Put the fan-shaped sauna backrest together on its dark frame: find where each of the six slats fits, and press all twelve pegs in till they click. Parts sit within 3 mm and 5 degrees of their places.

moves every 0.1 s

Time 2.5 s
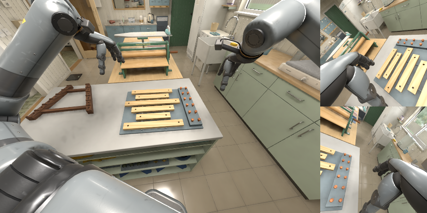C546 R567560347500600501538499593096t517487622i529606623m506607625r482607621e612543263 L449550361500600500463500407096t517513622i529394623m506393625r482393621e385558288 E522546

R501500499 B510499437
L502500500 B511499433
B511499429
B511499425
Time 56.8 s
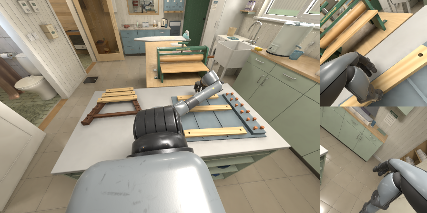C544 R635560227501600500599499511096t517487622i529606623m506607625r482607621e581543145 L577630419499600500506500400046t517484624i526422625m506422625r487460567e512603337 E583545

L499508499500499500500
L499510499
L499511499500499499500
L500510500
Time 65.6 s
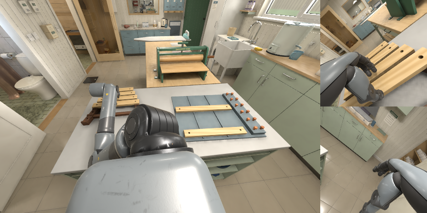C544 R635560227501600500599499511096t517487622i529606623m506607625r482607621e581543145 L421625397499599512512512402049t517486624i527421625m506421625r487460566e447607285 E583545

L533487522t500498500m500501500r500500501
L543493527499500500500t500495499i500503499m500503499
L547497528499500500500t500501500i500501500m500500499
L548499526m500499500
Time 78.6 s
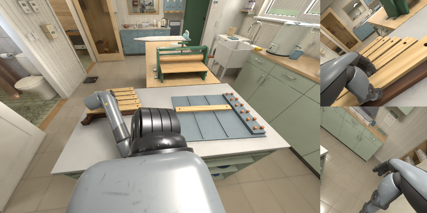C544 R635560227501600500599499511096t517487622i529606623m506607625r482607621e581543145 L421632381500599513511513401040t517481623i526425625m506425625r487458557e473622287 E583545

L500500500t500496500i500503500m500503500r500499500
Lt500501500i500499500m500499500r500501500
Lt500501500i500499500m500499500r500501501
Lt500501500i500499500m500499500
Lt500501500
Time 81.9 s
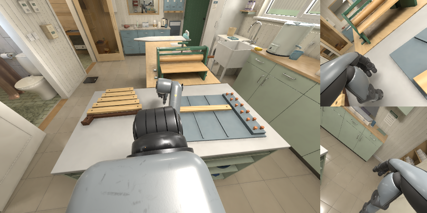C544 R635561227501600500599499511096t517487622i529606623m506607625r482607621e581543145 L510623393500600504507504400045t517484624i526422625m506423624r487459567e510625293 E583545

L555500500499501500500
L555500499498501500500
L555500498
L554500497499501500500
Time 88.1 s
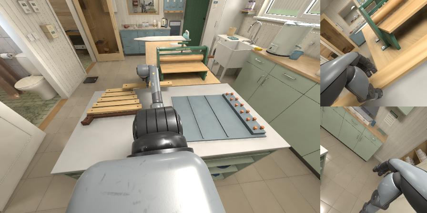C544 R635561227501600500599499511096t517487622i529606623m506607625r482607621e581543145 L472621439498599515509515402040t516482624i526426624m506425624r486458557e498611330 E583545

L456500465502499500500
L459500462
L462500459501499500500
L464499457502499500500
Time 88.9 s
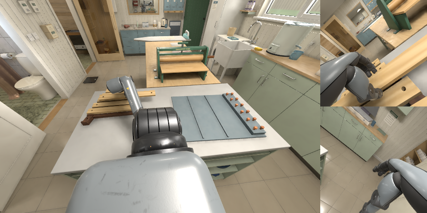C544 R635561227501600500599499511096t517487622i529606623m506607625r482607621e581543145 L439621403497598521512521403040t516482624i526426624m506426624r486458557e488622308 E583545

L472500451501500500500
L474501451
L476503453
L479505456500500499500
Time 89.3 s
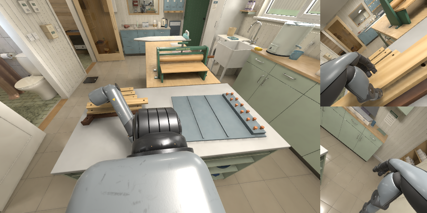C544 R635560227501600500599499511096t517487622i529606623m506607625r482607621e581543145 L427621382497597522512522403040t516482624i526426624m506426624r486458557e486624296 E583545

L484505466
L490504477e501501490
L495503489
hold
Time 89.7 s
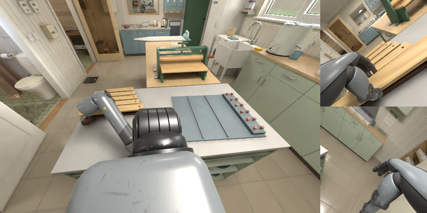C544 R635560227501600500599499511096t517487622i529606623m506607625r482607621e581543145 L422623371498597523512523403040t516482624i526426624m506426624r486458557e486625291 E583545

hold
hold
L501501498498499501500
L502504497497499502500
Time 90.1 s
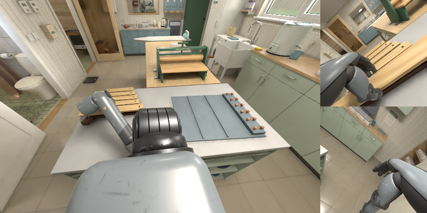C544 R635560227501600500599499511096t517487622i529606623m506607625r482607621e581543145 L422623370497598521512521403040t516482624i526426624m506426624r486458557e486625291 E583545

L502508495
L501510494
L500511495e509501498
L500510497e510501503
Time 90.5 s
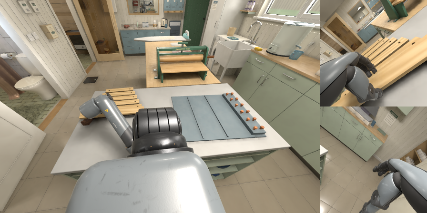C544 R635560227501600500599499511096t517487622i529606623m506607625r482607621e581543145 L423628368496598520512520403040t516482624i526426624m506426624r486458557e489625289 E583545

L500508499t503482497i499509499e509501506
L500506500e508501506
L500505500e505500504
L500503499
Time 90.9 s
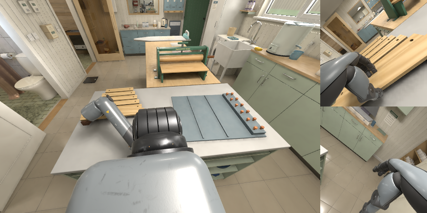C544 R635560227501600500599499511096t517487622i529606623m506607625r482607621e581543145 L423631368496598520512520403040t517482624i526426625m506426624r486458557e492625291 E583545

L500501498
L500500497
L500500498498500500500
L500500499495499499500
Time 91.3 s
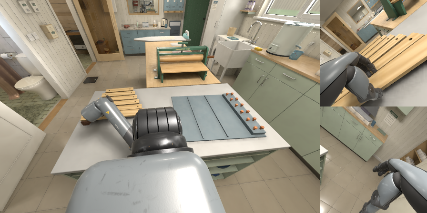C544 R635561227501600500599499511096t517487622i529606623m506607625r482607621e581543145 L423631367496598518512519403040t517482624i526426625m506426624r486458557e492625290 E583545

L500501500493499499500
L500501501493500499500t502487498i499507499m500507498
Lt501496500i500503500m500503500
Lt500501500i500499500m500499500
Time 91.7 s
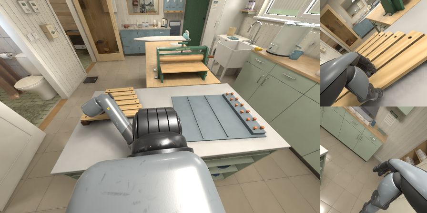C544 R635560227501600500599499511096t517487622i529606623m506607625r482607621e581543145 L423632367497599510513510401041t517482624i526425625m506425625r486458557e489625292 E583545

Lt500501500i500499500
Lt500502500i500499500m500499500
Li500499500m500499500
Lt500503500i500498500m500498500
L500499500t500503500i500497500m500497500
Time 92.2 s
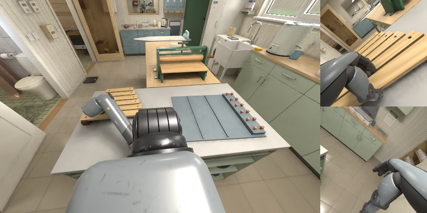C544 R635561227501600500599499511096t517487622i529606623m506607625r482607621e581543145 L423632367497599510513510401046t517484624i526422625m506422625r486458557e489625292 E583545

L500499501m500497499
L499497502m500499500
L499496501m500501500
hold
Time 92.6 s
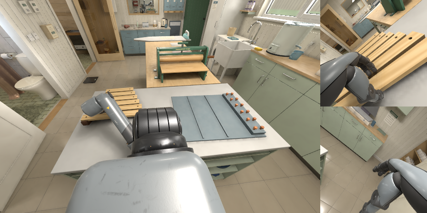C544 R635561227501600500599499511096t517487622i529606623m506607625r482607621e581543145 L423631368497599510513510401050t517486624i527420625m506420625r486458557e488625293 E583545

Lr500501504
L500500500i500501500r500502506
Lt500499500r500502508
L500498500
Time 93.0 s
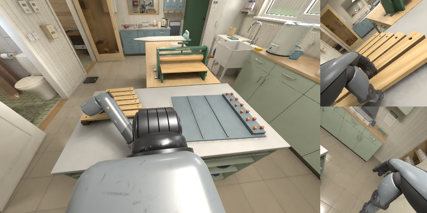C544 R635561227501600500599499511096t517487622i529606623m506607625r482607621e581543145 L423631368497599510513510401049t516486624i526421625m506421625r487460562e488625293 E583545

L501490501r500500504
L504481502499501500500t500497500i500504500m500503500
L517478509499504500500t500492500i499509500m500509500
L532480517500507500500t500488500i499512500m500512500r500500501
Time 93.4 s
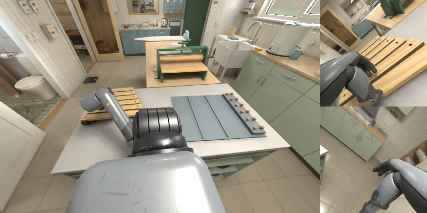C544 R635560227501600500599499511096t517487622i529606623m506607625r482607621e581543145 L426624370497600510510510401043t517483624i526424625m506424625r487460566e487624295 E583545

L542488521500509500500t500489500i499507500m500506500e512500511
L547494523499510500500t500495499i500505499m500505499
L549498523499511500500t500499499i500503499m500502499
L549500521500512500500t501496499i500504499m500504499r500500499
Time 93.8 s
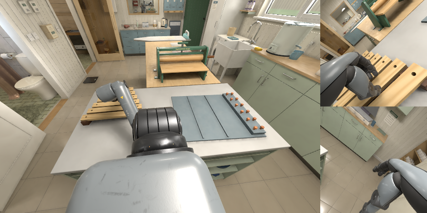C544 R635560227501600500599499511096t517487622i529606623m506607625r482607621e581543145 L446620379498600509495509400025t517474623i525433625m506433624r487460567e492624298 E583545

L549500519500512500500t500499500i500501500m500501500r500501500
L551499518499512500500t500497500i500501500m500501500r500500499e517500505
L551500517499511500500t501492498i500504499m500504499r500500498e517499506
L551500516500511500500t500501500i500499500m500500501r500499500e516499504
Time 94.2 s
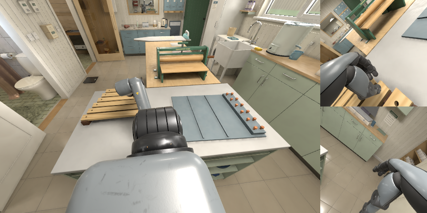C544 R635560227501600500599499511096t517487622i529606623m506607625r482607621e581543145 L468620387499600508478507403019t517470623i525436624m506435624r487460566e499624300 E583545

L552500514500512500500t500502501m500499501r500500501e515499503
L552500512499513500500e514498503
L552500510499513500500m500499500e514498503
L552500509500512500500
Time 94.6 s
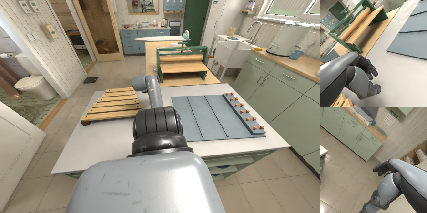C544 R635560227501600500599499511096t517487622i529606623m506607625r482607621e581543145 L492620393499600507460506409022t517472624i525434624m506434625r487460567e506624301 E583545

L553500507500512500500
L553499505499512500500
L553499503499513499500
L553500501500513500500
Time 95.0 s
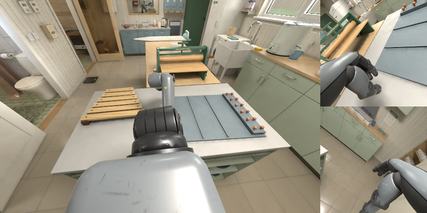C544 R635560227501600500599499511096t517487622i529606623m506607625r482607621e581543145 L515620395500600506443505418022t517472624i525434624m506434625r487460567e511623302 E583545

L553500499500513500500e517496502
L553500497499513500500
L553499495499513500500
L553499493499512500500
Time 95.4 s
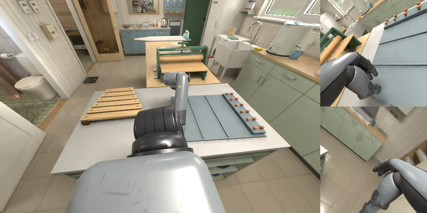C544 R635560227501600500599499511096t517487622i529606623m506607625r482607621e581543145 L539620393500600505428503431022t517472624i525434624m506434625r487460567e518621303 E583545

L553499491500512499500
L552500489500513499500
L551500487499513500500e517494499
L551499485499513500500e518493499
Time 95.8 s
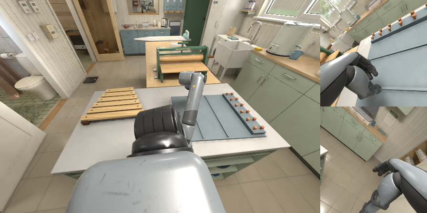C544 R635560227501600500599499511096t517487622i529606623m506607625r482607621e581543145 L563620389501600503416502446022t517472624i525434624m506434625r487460567e525619304 E583545

L551499483499513500500e517494498
L550499482500512500500
L549499480500512500500e508496502
L549499478499512500500e497498510
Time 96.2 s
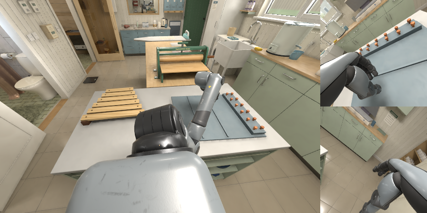C544 R635560227501600500599499511096t517487622i529606623m506607625r482607621e581543145 L585620380500600503407501463022t517472624i525434624m506434625r487460567e531616304 E583545

L548500476499512500500e497498511
L546501475499512499500e507495505
L546500473499512499500
L546499472499512500500
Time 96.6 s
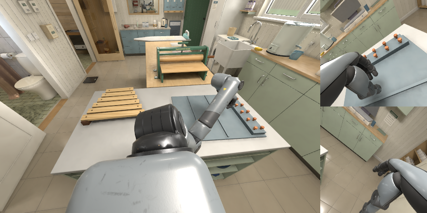C544 R635560227501600500599499511096t517487622i529606623m506607625r482607621e581543145 L606620369500600501402500481022t517472624i525434624m506434625r487460567e534614306 E583545

L545499470500511500500
L544499470500511499500
L543500469499511500500
L542500468499510500500
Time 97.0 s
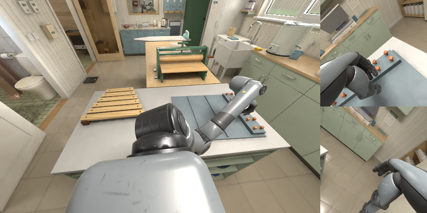C544 R635560227501600500599499511096t517487622i529606623m506607625r482607621e581543145 L626620356499600500400499498022t517472624i525434624m506434625r487460567e542609305 E583545

L540501467500508499500e512491500
L536504469500505499500e509493500
L525506478
L515507486
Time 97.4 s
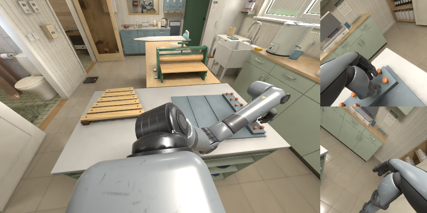C544 R635560227501600500599499511096t517487622i529606623m506607625r482607621e581543145 L641622343499600500400499506022t517472624i525434624m506434625r487460567e547605305 E583545

L507505493
hold
hold
hold
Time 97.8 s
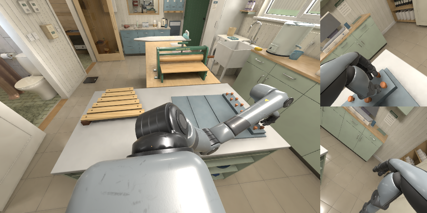C544 R635560227501600500599499511096t517487622i529606623m506607625r482607621e581543145 L643624341500600500400500506022t517472624i525434624m506434625r487460567e548605303 E583545

hold
hold
L499503499
L498506497e493504503
L497510496e489506507
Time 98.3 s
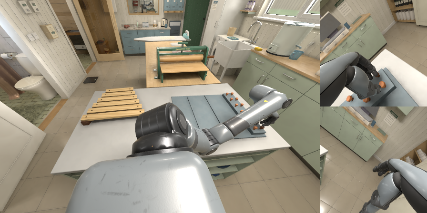C544 R635560227501600500599499511096t517487622i529606623m506607625r482607621e581543145 L642625341500600500400500506022t517472624i525434624m506434625r487460567e546606304 E583545

L497514496e490507504
L499515497
L500513499t500496500i500502500m500503500
L500510500t500494500i500504500m500505500
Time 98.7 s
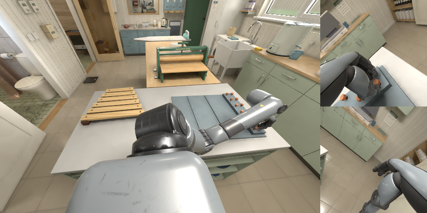C544 R635560227501600500599499511096t517487622i529606623m506607625r482607621e581543145 L642631339500600500400500506021t517472624i525434624m506435625r487460567e543608305 E583545

L500507500t500494500m500505500
Lt500494500i500504500m500505500
L500501500t500495500i500504500m500505500
Lt500500499i500504500m500500499
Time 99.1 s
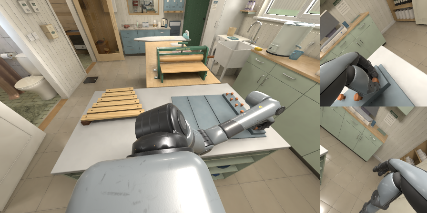C544 R635560227501600500599499511096t517487622i529606623m506607625r482607621e581543145 L642633340500600500400500506011t517466624i525439625m506439625r487460567e543609305 E583545

Lt500500499m500499499
Lt501490497i500502499m500505498r500500499
Lt502482495i500504498m500508497r500500497
L499498500i500505498
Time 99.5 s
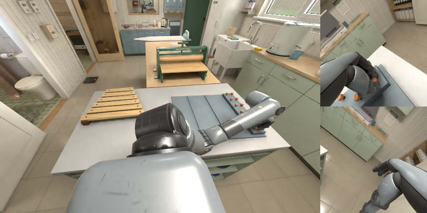C544 R635560227501600500599499511096t517487622i529606623m506607625r482607621e581543145 L642633340500600500400500506009t517465624i525440624m506440625r487460566e543609305 E583545

L499490500m500508497r500500497
L499480500t501486496i499507498r500500497
L495470503500499500500r500500497
L489465508500497500500r500500497
